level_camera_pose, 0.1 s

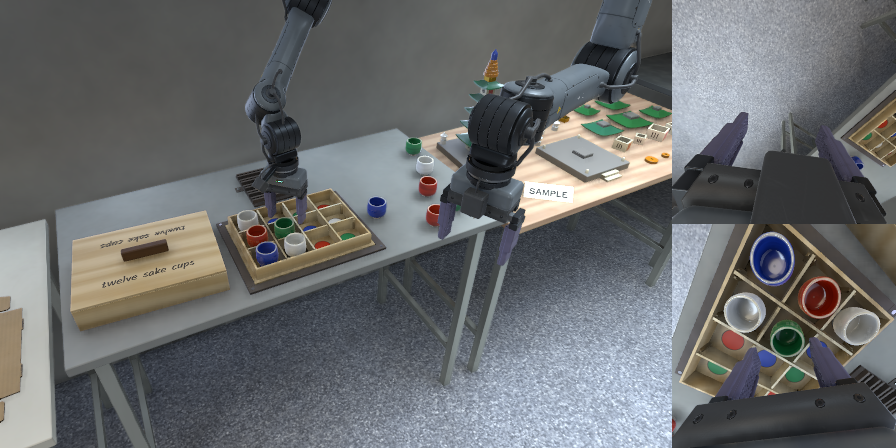R -121 687 939, -1 100 0, -95 -1 32, 66. L 222 501 606, 0 100 0, -78 0 62, 94. Base. Camera 770, 0 61 79, 100 0 0
R470672485499600500405499532066 L556625402500600500422500562094 B500500500

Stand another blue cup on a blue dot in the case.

R479669489499600500405499532066
